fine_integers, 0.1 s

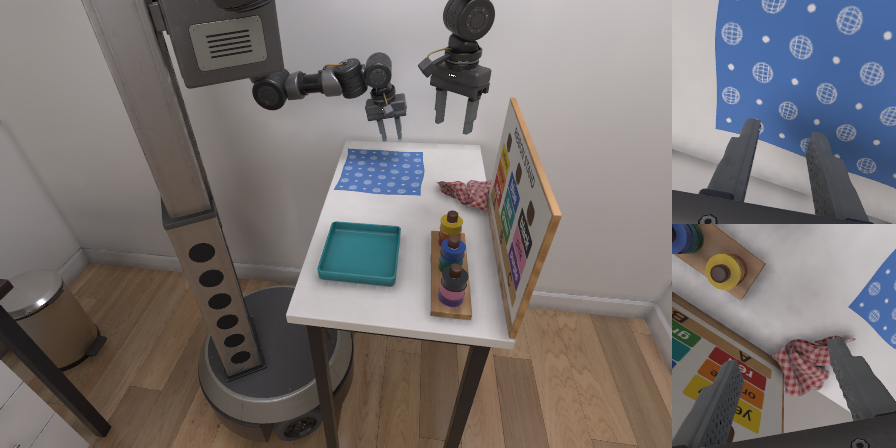R 473 -230 1058, 0 -1 -100, -31 95 0, 64. L 493 84 881, 23 1 -97, -83 53 -19, 36. Base. Camera -34 -901 1451, 24 73 -63, 93 -36 -6
47318,-23040,105843,4872,-30987,75,6372,49288,8393,88102,-14257,25548,-1494,3553,0,0,0

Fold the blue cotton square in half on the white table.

46841,-19543,102227,7030,-30606,-48,5672,51246,8639,87193,-14345,25734,-1239,3553,3,0,0
